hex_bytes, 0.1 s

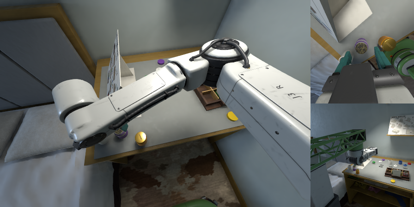R -162 413 151, 3 99 12, 97 0 -25, 72. Base. Head -12 58. Camera 539, 0 85 53, 100 0 0

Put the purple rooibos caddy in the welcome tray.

7F880583F8008008003D4800800800800800
